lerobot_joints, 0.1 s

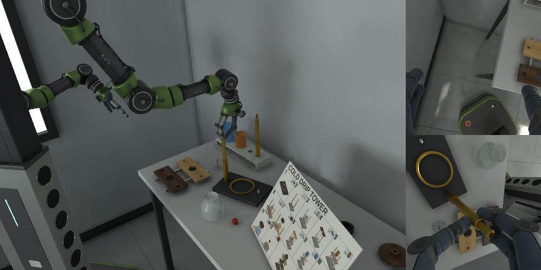R joints 52 20 73 4 -78 167, 371 -603 972, -32 27 -91, -70 58 42, 5, tips 0 -11 145, 12 13 146, -12 9 146. L joints -20 10 85 49 -87 67, 524 -57 998, 28 -29 -91, -59 -80 7, 126, tips 0 75 145, 12 -74 147, -12 -74 147. Torso joints 825. Base. Camera -876 -884 1690, 84 25 -48, 23 -97 -10
{"right_j1.pos": 52.2, "right_j2.pos": 19.7, "right_j3.pos": 73.1, "right_j4.pos": 3.5, "right_j5.pos": -77.8, "right_j6.pos": 167.1, "right_grip.pos": 4, "right_thumb_x.pos": 0.0, "right_thumb_y.pos": -11.2, "right_thumb_z.pos": 144.8, "right_index_x.pos": 11.5, "right_index_y.pos": 13.4, "right_index_z.pos": 146.4, "right_middle_x.pos": -11.5, "right_middle_y.pos": 8.7, "right_middle_z.pos": 145.9, "left_j1.pos": -20.3, "left_j2.pos": 10.1, "left_j3.pos": 85.1, "left_j4.pos": 48.5, "left_j5.pos": -87.5, "left_j6.pos": 67.1, "left_grip.pos": 100, "left_thumb_x.pos": 0.0, "left_thumb_y.pos": 75.2, "left_thumb_z.pos": 145.4, "left_index_x.pos": 11.5, "left_index_y.pos": -74.1, "left_index_z.pos": 146.5, "left_middle_x.pos": -11.5, "left_middle_y.pos": -74.1, "left_middle_z.pos": 146.5, "t1.pos": 825.0, "forward.pos": 0.0, "left.pos": 0.0, "turn_left.pos": 0.0}

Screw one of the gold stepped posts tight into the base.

{"right_j1.pos": 52.3, "right_j2.pos": 19.8, "right_j3.pos": 73.2, "right_j4.pos": 3.6, "right_j5.pos": -78.1, "right_j6.pos": 166.8, "right_grip.pos": 5, "right_thumb_x.pos": 0.0, "right_thumb_y.pos": -13.3, "right_thumb_z.pos": 144.9, "right_index_x.pos": 11.5, "right_index_y.pos": 15.4, "right_index_z.pos": 146.3, "right_middle_x.pos": -11.5, "right_middle_y.pos": 10.8, "right_middle_z.pos": 146.0, "left_j1.pos": -20.3, "left_j2.pos": 10.1, "left_j3.pos": 85.2, "left_j4.pos": 48.5, "left_j5.pos": -87.5, "left_j6.pos": 67.1, "left_grip.pos": 100, "left_thumb_x.pos": 0.0, "left_thumb_y.pos": 75.2, "left_thumb_z.pos": 145.4, "left_index_x.pos": 11.5, "left_index_y.pos": -74.1, "left_index_z.pos": 146.5, "left_middle_x.pos": -11.5, "left_middle_y.pos": -74.1, "left_middle_z.pos": 146.5, "t1.pos": 825.1, "forward.pos": 0.0, "left.pos": 0.0, "turn_left.pos": 0.0}
